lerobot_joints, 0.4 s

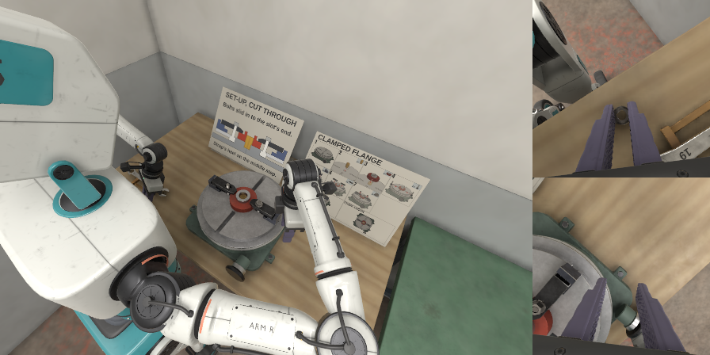R joints 110 67 -94 118 104 -99 101, 381 -300 217, 0 0 -100, -77 -64 0, 41. L joints 92 52 -117 132 -86 83 58, 210 235 30, -38 14 -91, 34 94 1, 18. Torso joints 370. Base. Camera 59 -430 862, 53 36 -77, 61 -79 6
{"right_j1.pos": 110.3, "right_j2.pos": 67.2, "right_j3.pos": -93.8, "right_j4.pos": 117.6, "right_j5.pos": 103.9, "right_j6.pos": -99.3, "right_j7.pos": 101.3, "right_grip.pos": 32, "left_j1.pos": 91.8, "left_j2.pos": 52.0, "left_j3.pos": -117.0, "left_j4.pos": 132.3, "left_j5.pos": -85.7, "left_j6.pos": 82.9, "left_j7.pos": 58.3, "left_grip.pos": 14, "t1.pos": 369.6, "forward.pos": 0.0, "left.pos": 0.0, "turn_left.pos": 0.0}

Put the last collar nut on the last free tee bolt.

{"right_j1.pos": 110.5, "right_j2.pos": 67.1, "right_j3.pos": -93.7, "right_j4.pos": 117.5, "right_j5.pos": 104.1, "right_j6.pos": -99.5, "right_j7.pos": 101.2, "right_grip.pos": 32, "left_j1.pos": 102.7, "left_j2.pos": 47.8, "left_j3.pos": -108.4, "left_j4.pos": 129.7, "left_j5.pos": -68.1, "left_j6.pos": 88.9, "left_j7.pos": 61.8, "left_grip.pos": 1, "t1.pos": 368.0, "forward.pos": -0.2, "left.pos": 0.0, "turn_left.pos": 0.0}
